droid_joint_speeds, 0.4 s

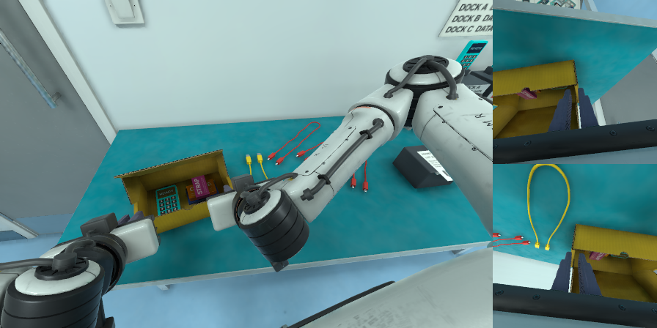R joints 91 28 -108 140 34 -98 113, 428 -96 103, 74 -1 -67, 0 100 -2, 15. L joints 92 33 -109 143 33 -98 114, 423 123 104, 74 3 -67, -3 100 1, 15. Torso joints 318. Base. Head -20 46. Camera 145 -28 488, 65 -24 -72, -34 -94 0

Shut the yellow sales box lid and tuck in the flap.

[0.27, 0.47, 0.27, -0.25, 0.93, 0.42, -0.67, 0.89, 0.26, 0.62, 0.31, -0.15, 0.91, 0.48, -0.75, 0.57, -0.007, 0.000, 0.000, 0.000, 0.00, 0.00]
